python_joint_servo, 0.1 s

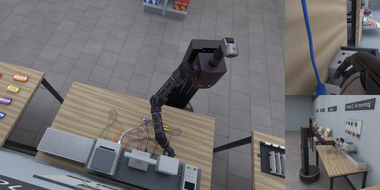R joints 25 37 -29 71 80 -37 -105, 586 -240 844, 67 -14 -73, 19 98 -1, 20, tips 15 16 91, 14 62 92, 6 37 57, -9 35 50, -18 33 45. Torso joints 751. Base. Camera 710 -516 2210, -43 5 -90, 0 100 6
arm.servo_j([0.441, 0.638, -0.502, 1.232, 1.393, -0.654, -1.838])
arm.gripper.move(0.020)
arm.move_thumb(0.015, 0.016, 0.091)
arm.move_index(0.014, 0.062, 0.092)
arm.move_middle(0.006, 0.037, 0.057)
arm.move_ring(-0.009, 0.035, 0.050)
arm.move_little(-0.018, 0.033, 0.045)
torso.move(0.751)
base.move(0.000, 0.000, 0.000)

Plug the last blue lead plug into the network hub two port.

arm.servo_j([0.343, 0.757, -0.443, 1.502, 1.357, -0.663, -1.537])
arm.gripper.move(0.018)
arm.move_thumb(0.014, 0.018, 0.091)
arm.move_index(0.014, 0.061, 0.091)
arm.move_middle(0.006, 0.036, 0.061)
arm.move_ring(-0.009, 0.034, 0.052)
arm.move_little(-0.018, 0.032, 0.049)
